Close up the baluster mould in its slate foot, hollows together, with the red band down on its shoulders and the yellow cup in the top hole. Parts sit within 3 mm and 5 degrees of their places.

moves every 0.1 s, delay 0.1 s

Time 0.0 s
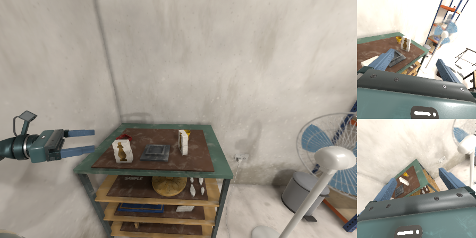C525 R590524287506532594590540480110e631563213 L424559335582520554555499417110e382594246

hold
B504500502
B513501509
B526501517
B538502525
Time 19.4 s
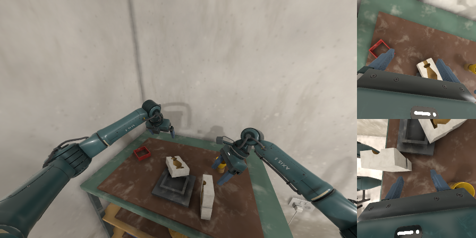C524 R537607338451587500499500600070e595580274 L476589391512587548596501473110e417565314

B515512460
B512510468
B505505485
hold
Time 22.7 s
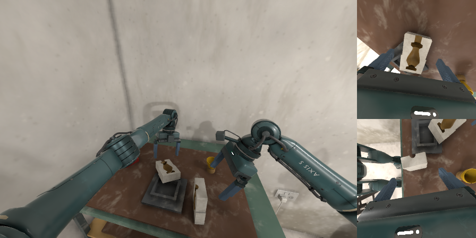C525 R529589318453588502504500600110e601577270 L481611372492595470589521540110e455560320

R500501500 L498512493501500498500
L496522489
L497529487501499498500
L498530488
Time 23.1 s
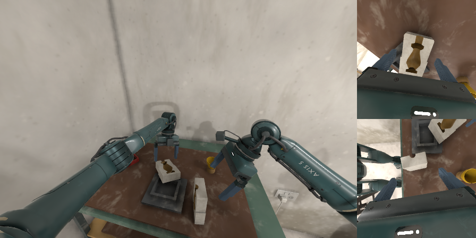C525 R529589318453588502504500600110e601577270 L480616369493595471590519540100e448567319

L498526491
L499518495
L500511497500500500470
L500506498
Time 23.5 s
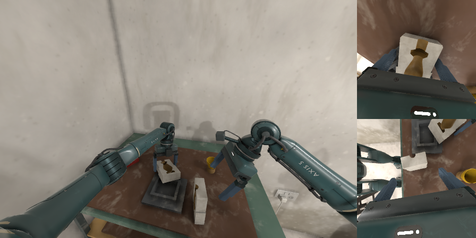C525 R529590318453588502504500600110e601577270 L480627365495596471589517541100e443575317

hold
hold
L500500500
hold
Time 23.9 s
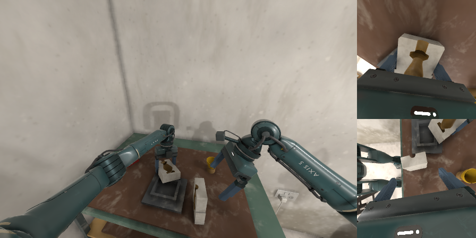C525 R529590318453588502504500600110e601577270 L480628365495596471589517541080e443575316

hold
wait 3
Le498494503
Le495489504
Le496488505
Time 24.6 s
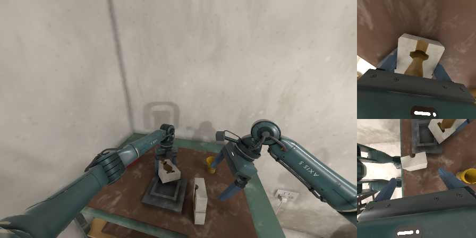C525 R529590318453588502504500600110e601577270 L480628365495596471589517541080e442575317

L500501499e496487505
L500501499499501500500e497487503
Le498487503
Le499488503
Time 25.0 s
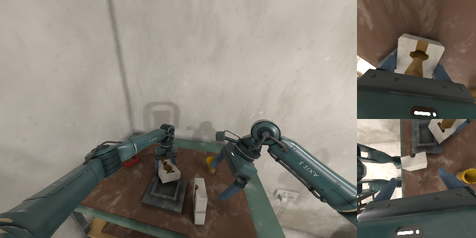C525 R529590318453588502503500600110e601577270 L480628365495596472590517541080e440569319

L499496500
L499490501500500499500
L498482503504503497500
L496478504508506494500
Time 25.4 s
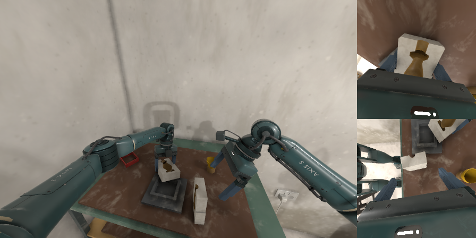C525 R529589317453588502504500600110e601577270 L479626365496596472590516541080e439565319

L494478505510507492500
R500500500 L493483505511508490500
L493488503511509490500
L493491502511509490500
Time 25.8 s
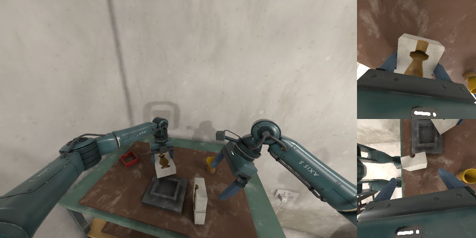C525 R529589318453588502504500600110e601577270 L477618367505599489595498531080e425562318

L493492503512509490500
L493492503512509490500
L493494501511509491500
L494494501512509490500
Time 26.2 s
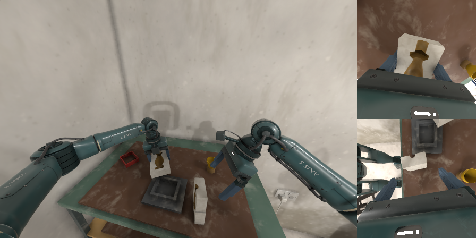C525 R529589318453588502504500600110e601577270 L474615368519598505597480515080e411562313

L494494501512509490500
L493494501512509490500
L494494502512508491500
L495494501512508491500
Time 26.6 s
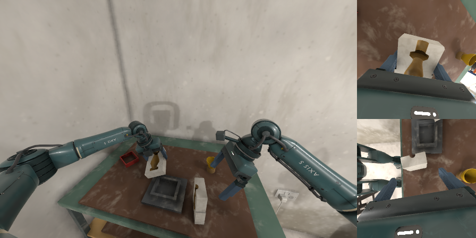C525 R529589318453588502504500600110e601577270 L471613369534592520594466497080e400563306

L495493501512508490500
L495493500513507490500
L495492501513506491500
L496491500513506491500
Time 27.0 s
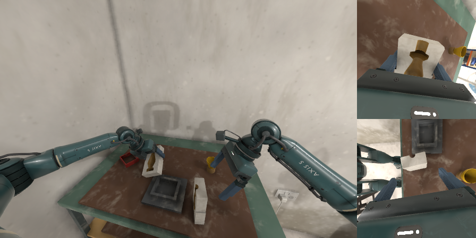C525 R529589318453588502504500600110e601577270 L468610370549581533587456479080e391564298

L497490500514506490500
L497490500514505490500
L498489500514504490500
L499489500514503490500
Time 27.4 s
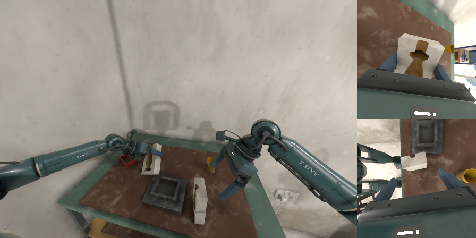C525 R529589318453588502504500600110e601577270 L467606370563564544578451462080e384564290

L500488500515502490500
L499487500515501490500
L501486499515501490500
L502486499515500490500
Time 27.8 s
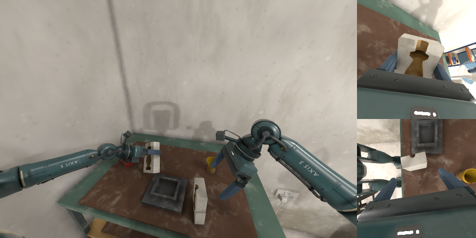C525 R529589318453588502504500600110e601577270 L466601370572543555570450448080e379565284

L503486497515498491500
L504486496515497493500
L505487493516495495500
L507489490516494496500e500512491
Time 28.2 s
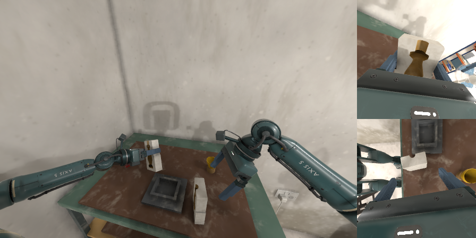C525 R529589318453588502504500600110e601577270 L468595368573519566567457439080e378570278

L510491488514493498500e499500498
L511493486512491500500e501494505
L511495485510489503500
L512498484508489505500
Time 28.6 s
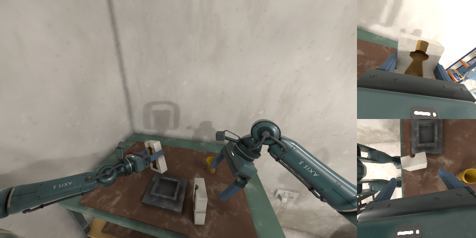C525 R529590318453588502503500600110e601577270 L472593363565506576573467440080e378570277

L513500483507488506500
L514501481506487508500
L514502480506486509500
L514503479506486509500
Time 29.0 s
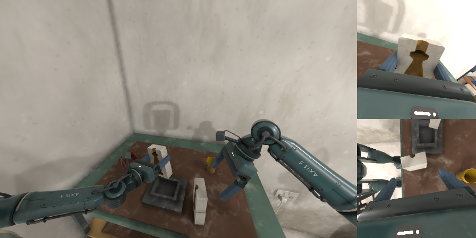C525 R529590318453588502504500600110e601577270 L478594355548505588587481453080e381574281

L513504480505487508500
L511503483504488507500
L509503486503490506500
L508504489503492504500
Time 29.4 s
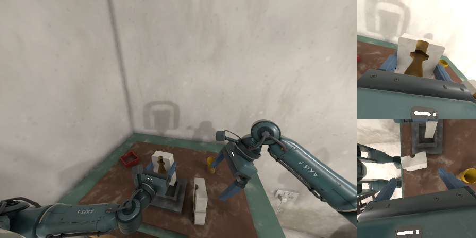C525 R529589318453588502504500600110e601577270 L483596347530504595595495471080e391587285

L505504493503495503500
L503505496501497502500
L501503498
L500501499501500500500
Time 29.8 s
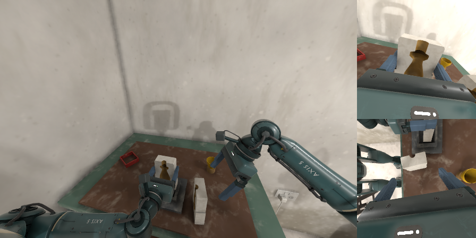C525 R529589318453588502504500600110e601577270 L485598344523503597597500477080e397594286

hold
L500499500
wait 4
L500500501
L500501504501499500500
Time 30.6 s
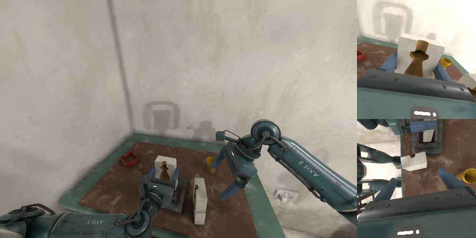C525 R529590318453588502504500600110e601577270 L485598344523502597597500477080e397594285

L500502505
L500502505501499500500
L500502505
L500501504501499500500
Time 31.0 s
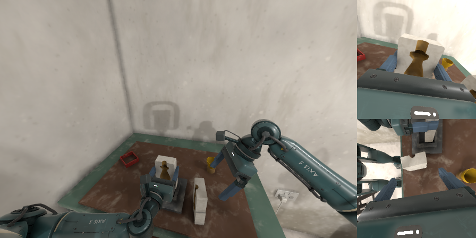C525 R529590318453588502504500600110e601577270 L485599346522501598598500478080e398595286

L499502504
L499504503
L499505501
L500505499
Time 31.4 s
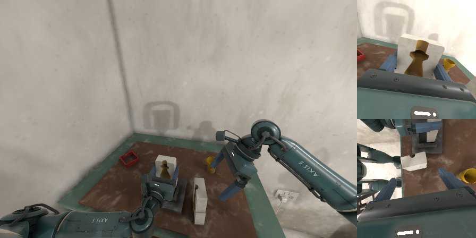C525 R529589318453588502504500600110e601577270 L485601347521500598598500479080e399595286

L501504500
L501505500
L500505500
L500505500
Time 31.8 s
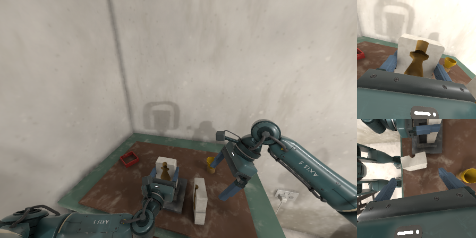C525 R529590318453588502504500600110e601577270 L485603347521500598598500479080e399596285

L500505500
L500505500
L500504500
L500504500
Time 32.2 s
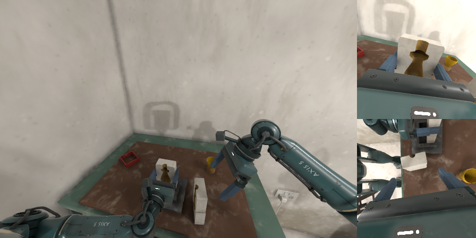C525 R529589318453588502504500600110e601577270 L485606348521500598598500479080e399596285

L500504500
L500506500
L500499500
hold
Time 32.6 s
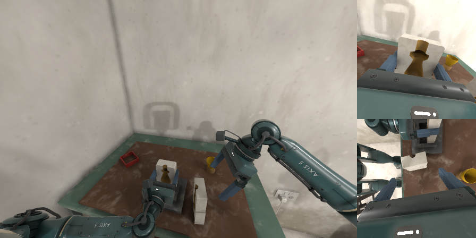C524 R529589318453588502504500600110e601577270 L485607348521500598598501479080e399597285

hold
hold
hold
hold
R495505499500500500488 L500500500500500500530
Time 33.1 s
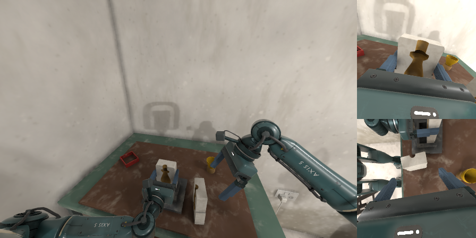C525 R529589318453588502504500600110e601577270 L485606348521500598598501479080e399597285

R488511499
R481521499
R477528499
R479530499
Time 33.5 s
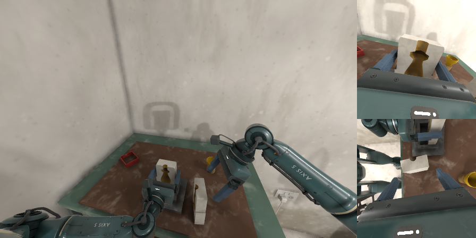C525 R525594317453588502503500600098e599580270 L485606348521500598598501479099e399597285

R485526500
R490519500
R494512500500501500472
R497506500
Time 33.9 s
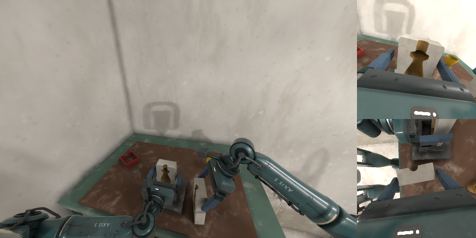C525 R517606317453588502504500600098e595585270 L485606348521500598598501479110e399597285

R499502500
hold
hold
hold
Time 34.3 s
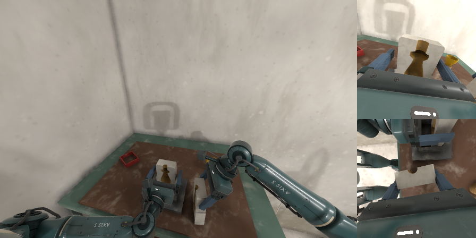C525 R517607317453588502504500600080e595586270 L485607348521500598598501479110e399597285

hold
L499497494
L497495488
L494493478
L492491470
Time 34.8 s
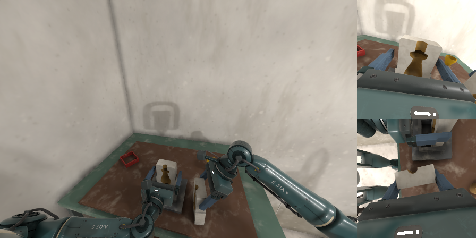C525 R517607317453588502504500600080e595586270 L484605345521500598598501479110e398597284

L490497468
L487503472
L480508482501502500500
L474510494501504501500
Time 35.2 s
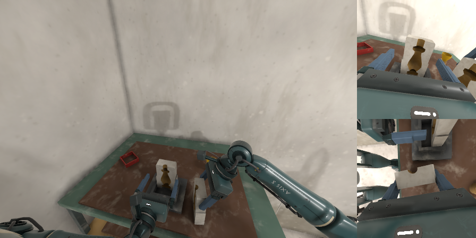C525 R517607317453588502504500600080e595586270 L480604332521500598598501479110e394596278

L469512503501507503500
R500499500 L466513509501509504500
R500494500500503500500 L466513515498511505500
R499488501500508500500 L467514520495513506500
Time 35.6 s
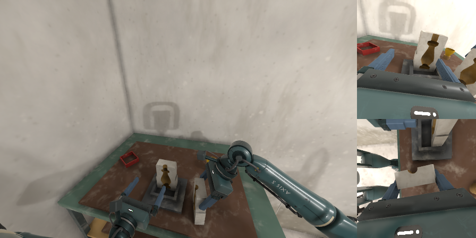C525 R517607317453588502504500600080e595586270 L467609332531499595595505470110e380582273

R496479504501514501500 L470511525493512506500
R493474505501520501500 L473507528491511507500
R488474507500524500500 L477502530490510507500
R484478508500526500500 L479501530489509506500
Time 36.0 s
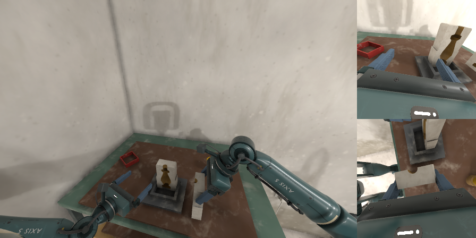C525 R515600318454588512525500597080e595584271 L454614343547512587587510452110e372562270

R482483507500526500500e481497514 L481500529489508506500
R481487507500526500500 L483498527489507507500
R479490507500526500500 L484497525489506506500
R479493506500526500500 L485498523490505506500
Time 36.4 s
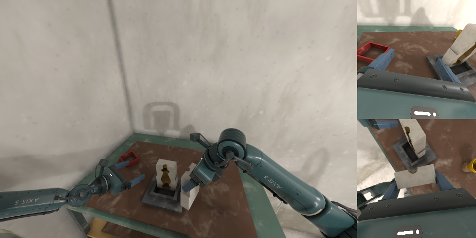C525 R507592322462588528560500580080e587581278 L445613356555531578580509440110e370554269

R479496505500526501500 L489499516493503505500
R479497504500525501500e472493512 L493500509495502503500e500505499
R478498504500525500500e474483514 L490500511494502504500e500511498
R477499504501526500500e474475516 L485500515492503506500e502515500
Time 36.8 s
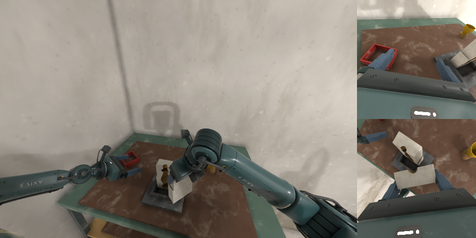C525 R498591324476588540586500551080e574579284 L440612363557543571576506435110e371554269

R477500504501526500500e472472515 L481497519491503507500
R477500503500526500500e469471513 L481496520489503507500
R479499503500525500500e468472510 L480496519489503509500
R480500503500524501500e469474507 L479497517488502510500
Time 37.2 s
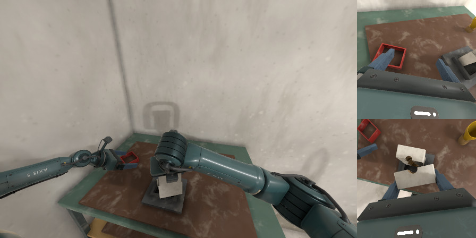C525 R487592326496588547600500510080e558564291 L432611372554560559572503431110e373563273

R485501504500521501500e475478504 L478498516487501511500
R492503506500517500500e481482502 L478500515487501512500
R498505507501511500500e491488501 L480504514488500511500
R501506506501505500500e498491501 L484508513490500510500
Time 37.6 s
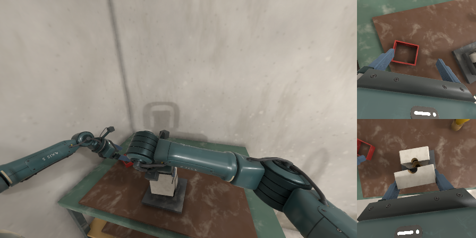C525 R482593328508588546598500482080e550557292 L423611378546576547571501429110e378567280

R501503504 L490512511492500508500
L495515510495500505500
L498514506497500503500
R500499499500500500500 L500509503
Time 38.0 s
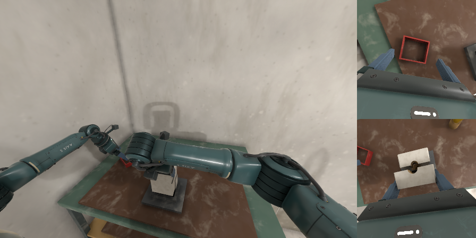C525 R482594330510588546598500478080e549555292 L419616383537586536570500429110e385571289

L501505501
hold
hold
hold
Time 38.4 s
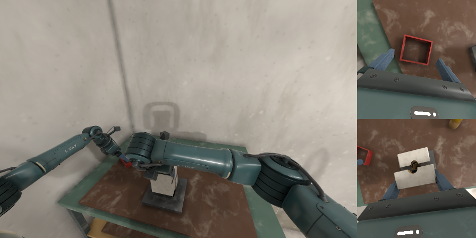C525 R482594330510588546597500478080e549555292 L419618384536586535570500429110e386572290

R501502503
R502505506500501501500
R503507508
R502507507 L500500500
R501506504
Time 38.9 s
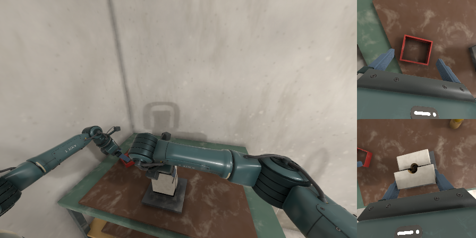C525 R483597332510588546597501477080e550556292 L419618384536586535571500429110e386572290

R500506501
R500507500
R500508500
R500508500
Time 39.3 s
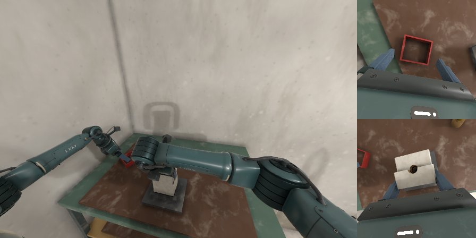C525 R483601333510588545597501477080e550558292 L419618384536586535571500429110e386572290

R500508500
R500506500
R500504500
R500502500
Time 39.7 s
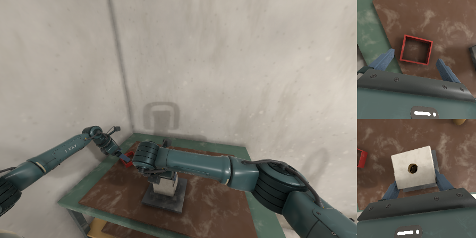C525 R483604333510588546597501477080e550560292 L419618384536586535571500429110e386572290

hold
hold
R500502500499500500530 L501504502500500500496
R500501500 L503509503501500500500
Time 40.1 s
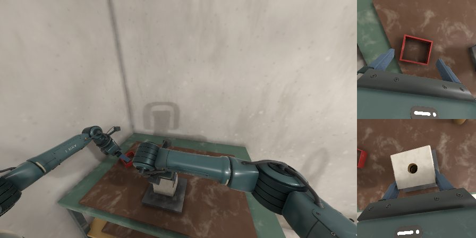C525 R483604334510588546597501477080e550560292 L419618384536586536571500429110e386572290

L506516506
L508520508501500499500
L509519508
L507517507
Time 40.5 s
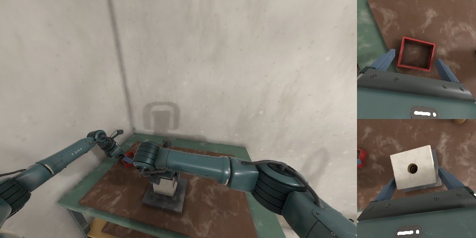C525 R483604334510589545597501477110e550560292 L421625387536586537571500429106e389575292

L504512505
L503507503500500500474
L502503502
L501502501
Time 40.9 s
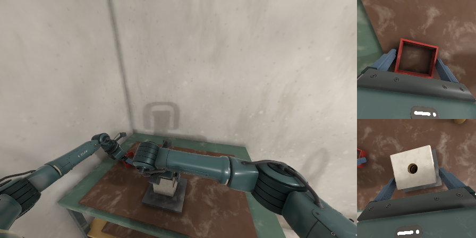C525 R483604334510589545597501477110e550560292 L423630389537586537570500429098e392578294

L500501500
hold
hold
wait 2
R500493500 L500494500500499500500
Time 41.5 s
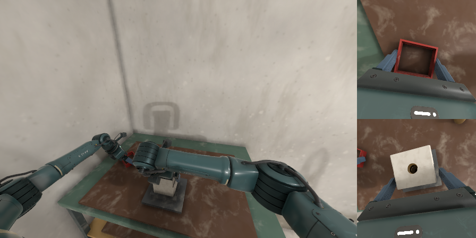C525 R483604334510589545597501477110e550560292 L423630389537586537571500429089e393578294

R500484500 L500484500
R500471498 L500468501501497500500
R501461498e503474502 L500455500501496500500
R509458501501498500500e511467503 L501448499500495500500
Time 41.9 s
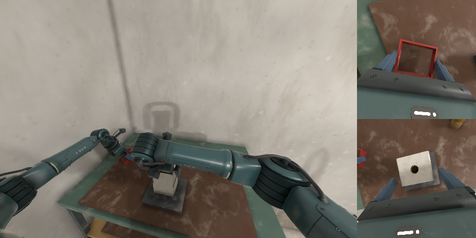C525 R483595333510589545597501477110e550556292 L423621389535586538573501432089e391575294

R520461506501496500500 L503446498500495500500
R534480513501494500500 L510449493500494500500
R544498518501492500500 L517452487500492500500
R548508520501491499500 L526461479500492500500
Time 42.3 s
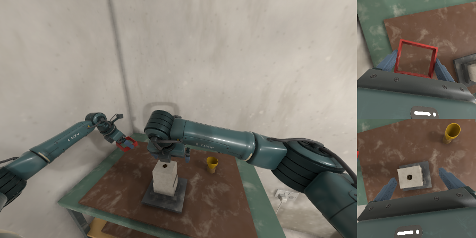C525 R493583337506588547599501484110e559546293 L426599386532586541579501438089e388568293

R548510519501490499500 L533471473500491500500
R547511519501490500500 L537483469500491500500
R548510519501491500500 L540491468500492500500
R547510519501491500500e537514484 L541496467499492500500
